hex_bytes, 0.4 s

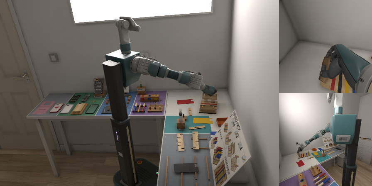R 488 1036 1860, 17 85 50, 95 -1 -30, 19, tips 17 23 107, 17 69 108, 7 45 63, -10 43 56, -22 42 50. Base. Camera 1115, -5 46 89, 99 11 0

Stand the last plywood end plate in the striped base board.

7BD7EB86B8138AA80EF4C800800800800800800800800800800800800800800800800800800
